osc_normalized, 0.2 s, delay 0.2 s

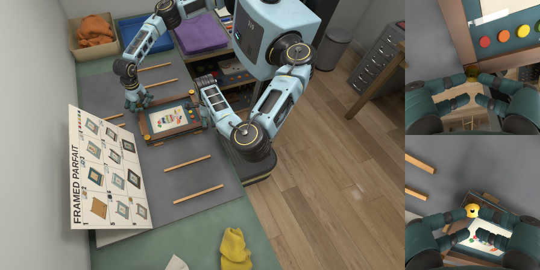R 553 -73 837, -5 8 -100, -87 -50 0, 15, tips 19 -15 108, 19 16 108, -19 12 108, -19 -12 108. L 290 100 837, -8 2 -100, -28 -96 0, 15, tips 19 15 108, 19 -16 108, -19 -11 107, -19 12 107. Base. Camera 510 644 1636, -18 -51 -84, -94 34 -1

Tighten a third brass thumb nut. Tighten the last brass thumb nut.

[0.056, -0.016, 0.000, 0.002, -0.010, -0.692, 0.99, 0.000, 0.000, 0.000, 0.000, 0.000, 0.000, 0.000, 0.000, 0.000, 0.000, 0.000, 0.000, 0.048, 0.026, 0.001, -0.001, 0.002, -0.671, 0.99, 0.000, 0.000, 0.000, 0.000, 0.000, 0.000, 0.000, 0.000, 0.000, 0.000, 0.000, 0.000, 0.000, 0.000, 0.000]
